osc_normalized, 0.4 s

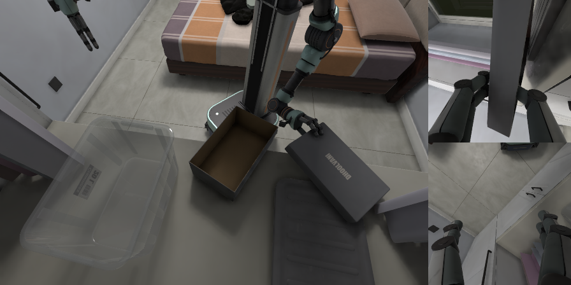R 656 -237 314, 0 0 -100, 0 100 0, 126, tips 0 -75 146, 12 74 147, -12 74 147. L 117 526 88, 13 96 26, 10 24 -96, 0, tips 0 7 143, 12 -8 146, -12 -7 146. Camera 659 648 731, -27 -44 -86, -82 57 -3

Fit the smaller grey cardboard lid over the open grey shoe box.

[0.000, 0.000, 0.000, 0.000, 0.000, 0.000, -1.00, 0.000, 0.000, 0.000, 0.000, 0.000, 0.000, 0.000, 0.000, 0.000, 0.022, -0.103, 0.297, 0.064, 0.043, -0.073, 1.00, 0.000, 0.000, 0.000, 0.000, 0.000, 0.000, 0.000, 0.000, 0.000]
